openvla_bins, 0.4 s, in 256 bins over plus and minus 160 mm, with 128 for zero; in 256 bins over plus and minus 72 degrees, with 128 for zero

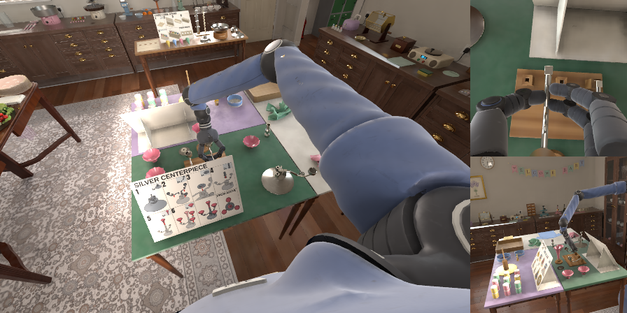R -120 16 1040, 15 89 44, -94 26 -20, 2, tips 0 -15 158, 15 10 160, -15 10 160. Base. Head -24 49. Camera 892, -1 -65 -76

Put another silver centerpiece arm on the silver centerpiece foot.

208 116 118 128 128 128 0 128 128 128 128 128 128 128 128 128 128 128 128 128 128
